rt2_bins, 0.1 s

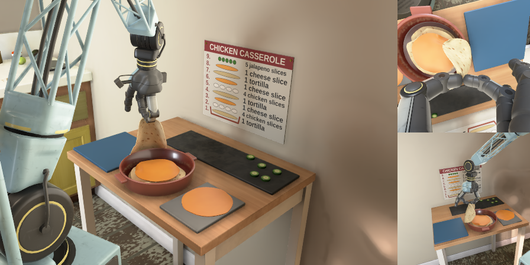R 653 170 1043, 8 12 -99, 54 83 14, 0, tips 0 -14 158, 30 94 176, 0 9 160, -30 95 176. Base. Camera -273 -534 1496, 80 44 -40, 49 -87 2

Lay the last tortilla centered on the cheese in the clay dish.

0 122 119 120 127 128 127 255 128 128 128 128 128 128 128 128 128 128 128 128 128 128 128
